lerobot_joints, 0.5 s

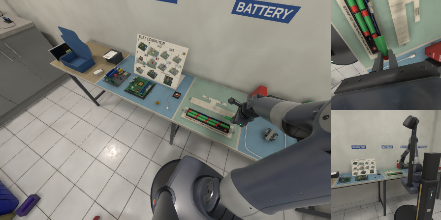R joints -7 24 107 0 35 -89, 463 48 907, 23 3 -97, 97 10 24, 17. Torso joints 469. Base. Head 36 58. Camera -3 193 1480, 43 31 -85, 59 -81 0
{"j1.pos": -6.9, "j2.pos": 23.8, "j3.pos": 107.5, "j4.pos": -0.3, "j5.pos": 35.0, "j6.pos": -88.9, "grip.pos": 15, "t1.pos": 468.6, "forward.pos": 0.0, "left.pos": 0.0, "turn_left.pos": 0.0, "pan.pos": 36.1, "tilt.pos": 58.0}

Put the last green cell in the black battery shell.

{"j1.pos": -6.9, "j2.pos": 23.8, "j3.pos": 107.5, "j4.pos": -0.3, "j5.pos": 35.0, "j6.pos": -88.9, "grip.pos": 11, "t1.pos": 468.6, "forward.pos": 0.8, "left.pos": -5.9, "turn_left.pos": 0.0, "pan.pos": 36.0, "tilt.pos": 58.0}
